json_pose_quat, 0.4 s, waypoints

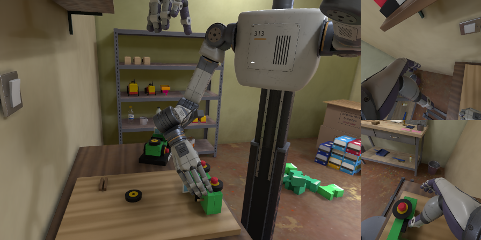R 434 -80 954, -35 33 -88, 74 67 -4, 93, tips 15 -8 124, 21 101 125, 4 100 126, -13 101 122, -28 100 105. L 619 -81 1387, 0 0 -100, -100 0 0, 96, tips 15 12 123, 21 -106 124, 4 -106 125, -13 -107 122, -28 -104 102. Base. Camera 1033 210 1351, -80 -51 -30, -55 84 3
{"right": {"position": [0.434, -0.080, 0.954], "rotation": [0.235, -0.398, -0.883, -0.081], "gripper": 0.093, "thumb": [0.015, -0.008, 0.124], "index": [0.021, 0.101, 0.125], "middle": [0.004, 0.100, 0.126], "ring": [-0.013, 0.101, 0.122], "little": [-0.028, 0.100, 0.105]}, "left": {"position": [0.619, -0.081, 1.387], "rotation": [0.000, -0.707, 0.707, 0.000], "gripper": 0.096, "thumb": [0.015, 0.012, 0.123], "index": [0.021, -0.106, 0.124], "middle": [0.004, -0.106, 0.125], "ring": [-0.013, -0.107, 0.122], "little": [-0.028, -0.104, 0.102]}, "base": [0.000, 0.000, 0.000]}

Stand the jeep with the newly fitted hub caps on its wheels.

{"right": {"position": [0.456, -0.106, 0.912], "rotation": [0.444, -0.309, -0.833, -0.122], "middle": [0.004, 0.101, 0.125], "ring": [-0.013, 0.102, 0.122], "little": [-0.028, 0.101, 0.105]}, "left": {"position": [0.620, -0.080, 1.386]}}
